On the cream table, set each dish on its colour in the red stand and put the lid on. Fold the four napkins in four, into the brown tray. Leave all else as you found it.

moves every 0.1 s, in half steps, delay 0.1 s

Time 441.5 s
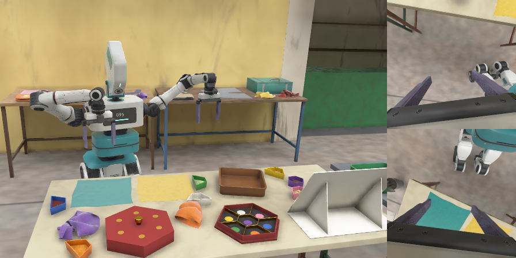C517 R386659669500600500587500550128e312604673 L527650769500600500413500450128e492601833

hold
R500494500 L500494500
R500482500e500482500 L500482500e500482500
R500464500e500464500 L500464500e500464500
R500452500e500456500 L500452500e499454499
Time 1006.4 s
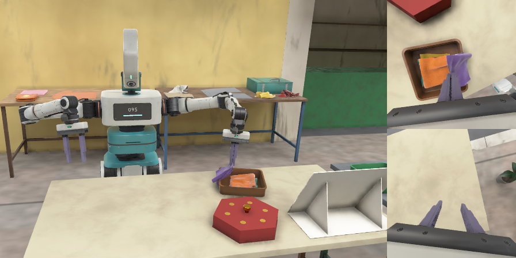C517 R375659614514597478402516510059e303619662 L556674656494600501401493510002e549608730

L507500499
hold
hold
hold
hold
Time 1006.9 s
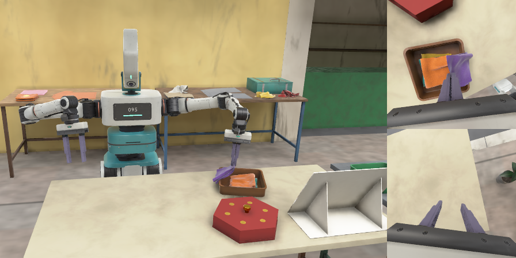C517 R375659614514597478402516510059e303619662 L557674656493600501401493510002e549608730

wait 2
L503502500
L510506499500500503500
L517510498501500504500e496494490
L524512497501500504500e496498487
L528514498501500504500e496502487
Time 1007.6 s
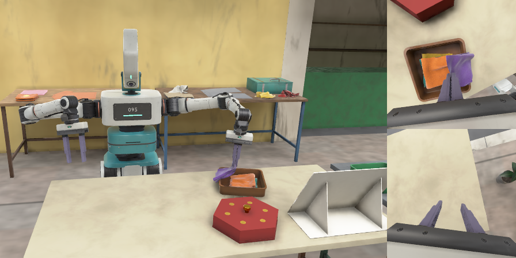C517 R375659614514597478402516510059e303619662 L559675655491600501401491510002e549608728

L528518498500502506500e498508486
L530518497498502504500
L531516495500500506500
L530518497
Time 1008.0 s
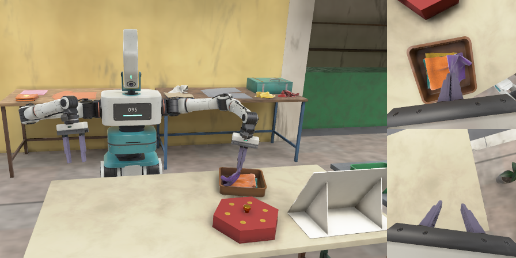C517 R375659614514597478402516510059e303619662 L566679655487599501401487511002e548610723

L527520497501500504500
L527518497500500506500
L528520495500500506500
L528522498
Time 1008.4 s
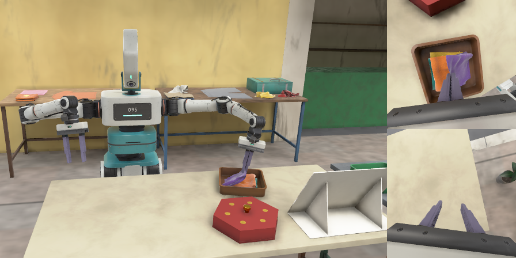C517 R375659614514597478402516510059e303619662 L572683654483598502402482510002e546613717

L527522497500500503500
L524520497500500503500
L523520498501500501500
L517516498
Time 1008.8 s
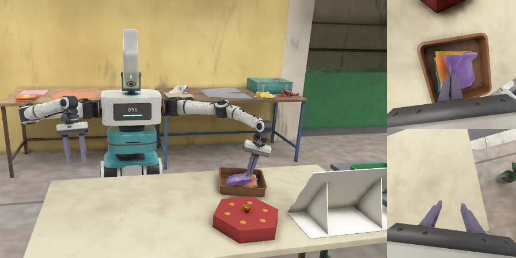C517 R375659614514597478402516510059e303619662 L578688654480598502403480510002e543618709

L510510499500500500500
L504504499
R500500500
hold
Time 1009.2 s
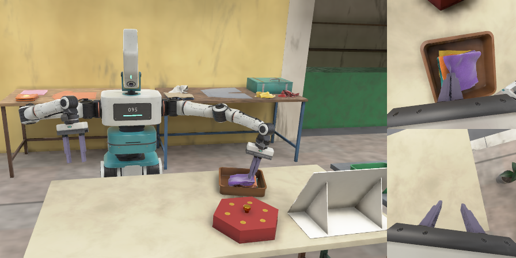C517 R375659614514597478402516510059e303619662 L580690653480598502403480510002e541620706

hold
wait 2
L500498500501500501510
L500498500501500501506
hold
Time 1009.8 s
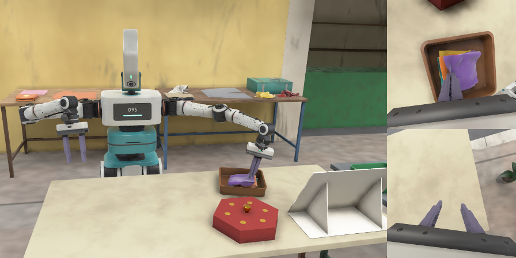C517 R375659614514597478402516510059e303619662 L580689653479598503403479510002e540620704

R500500500 L501500501
hold
hold
L500500500500500500506
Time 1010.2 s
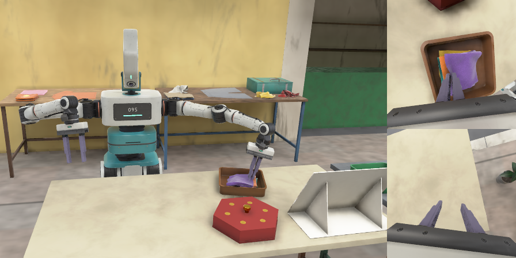C517 R375659613514597478402516510059e303619662 L580689653479598503403479510007e540620704

L500498500
hold
hold
hold
hold
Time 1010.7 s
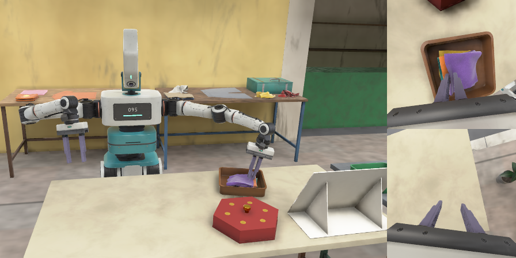C517 R375659613514597478402516510059e303619662 L580689653479598503403479510013e540620704

L500500500500500500506
hold
L500498500
hold
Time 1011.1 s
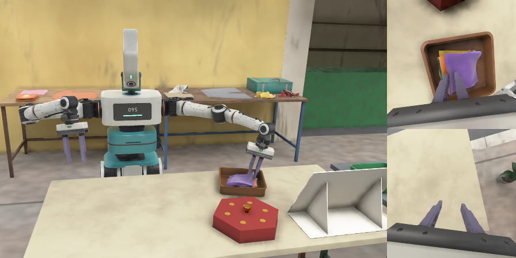C517 R375659613514597478402516510059e303619662 L580689653479598503403479510019e540620704

L500498500500500500505
L500496500499500499500
L503486500499500496500
L507476499499500493500
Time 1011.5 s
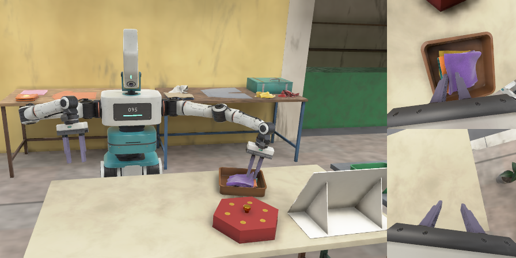C517 R375659614514597478402516510059e303619662 L580687653481598502402481510024e542618707

L507468499499500490500
L507460499499500490500
L503458500499500490503
L496462501499500490500e509464533
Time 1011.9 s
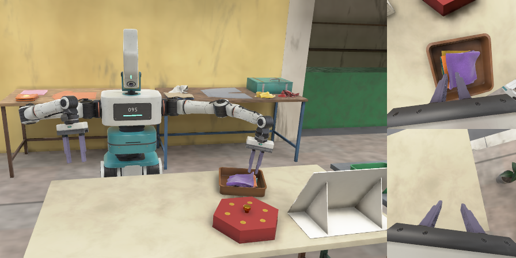C517 R375659613514597478402516510059e303619662 L581679653488599501401488510024e544613712

L484466501499500490500e510466540
L473470503499500493500
L467472503500500494500
L466474504500500494500
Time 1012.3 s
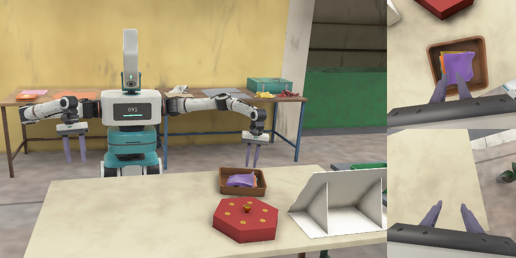C517 R375659614514597478402516510059e303619662 L576672654495600501401495510027e546607720

L466474504500500494500
L469474505499500496500
L474480502500500497500
L480486502
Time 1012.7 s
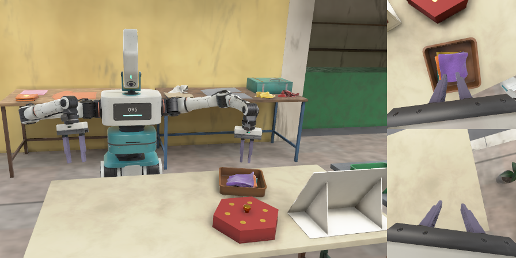C517 R375659614514597478402516510059e303619662 L569667654499600500401499510027e547604726

L490492501500500500500
L497498500
hold
hold
hold
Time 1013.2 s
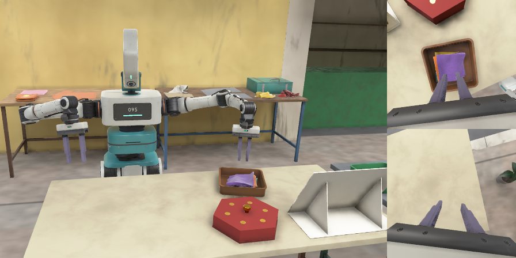C517 R375659613514597478402516510059e303619662 L568666655499600500401499510027e547604726

L490498501
L479498501501500499507
L462496500
L445496499500500500514
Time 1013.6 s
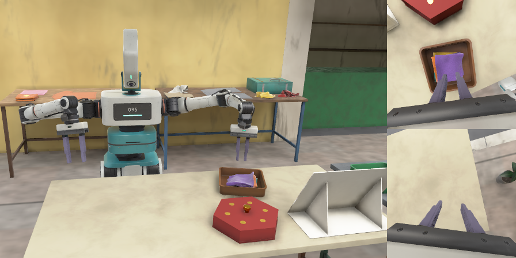C517 R375659613514597478402516510059e303619662 L563666655500600501401500510034e547604727

L436496502e501492516
L432496503500500500506e500488511
L431494502
L432496500500502500506
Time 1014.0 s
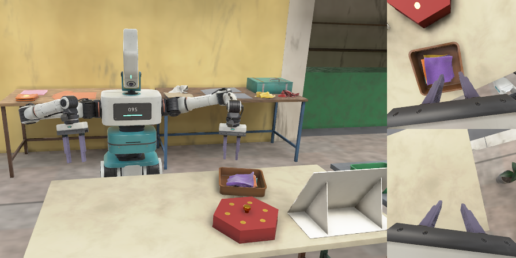C517 R375659613514597478402516510059e303619662 L549664655501600500401500510047e548602730

L435496500
L441496501
L456496503
L472498502
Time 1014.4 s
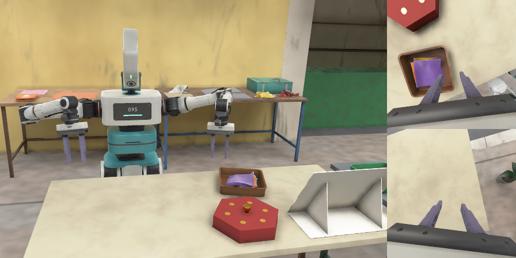C517 R375659613514597478402516510059e303619662 L536664655501600500401501511053e547601729

hold
L496500498501500501503
hold
L500500500
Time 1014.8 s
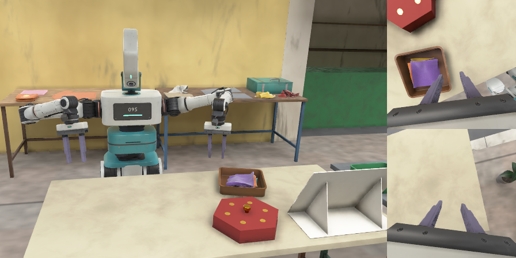C517 R375659613514597478402516510059e303619662 L534664655500600501401500511053e547601728

hold
hold
hold
L490498498
L479496498500500500506e496490498
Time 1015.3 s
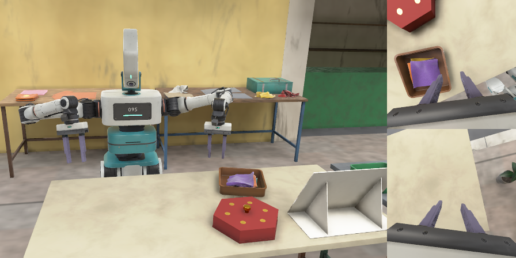C517 R375659613514597478402516510059e303619662 L534663655500600501401500511056e547601728

L462494494e493486493
L449492492499498499506e491484487
L438492492
L434490490499500501505
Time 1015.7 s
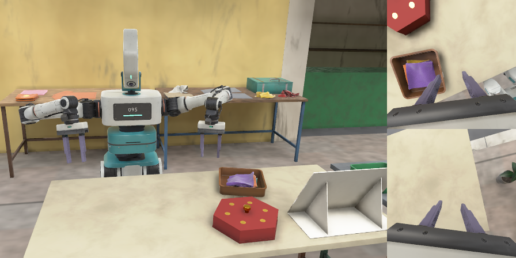C517 R375659614514597478402516510059e303619662 L523662654501600500401501510068e545598725

L434490490
L435490492500500500505
L437490491500500500500e480478472
L442492491e481478477
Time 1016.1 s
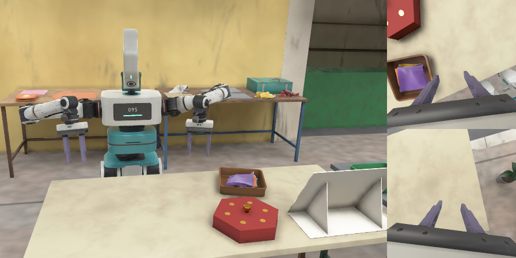C517 R375659613514597478402516510059e303619662 L509660651501600500401501510078e541594719

L456494494
L473496498
L487498498
L497500500500500503503
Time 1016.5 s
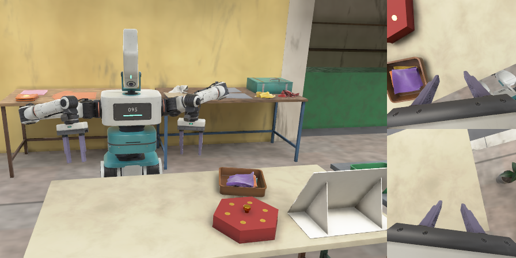C517 R375659613514597478402516510059e303619662 L502659651501600500401501510078e539591716

L500500500
L501500499500500500500
hold
hold
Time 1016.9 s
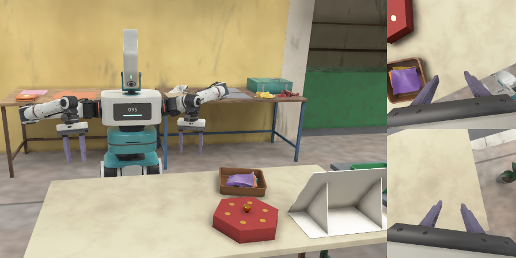C517 R375659613514597478402516510059e303619662 L502659650500600500401500510081e539592716

hold
hold
hold
hold
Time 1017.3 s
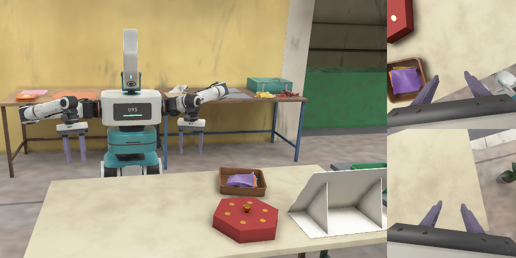C517 R375659613514597478402516510059e303619662 L502659650500600500401500510081e539592716

hold
hold
hold
hold
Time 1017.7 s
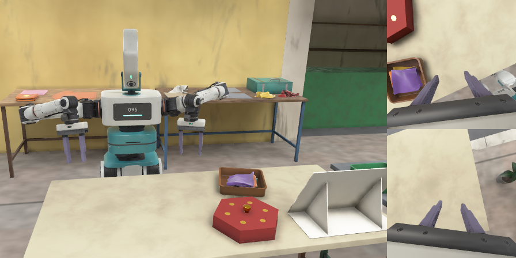C517 R375659613514597478402516510059e303619662 L502659650500600500401500510081e539592716

done
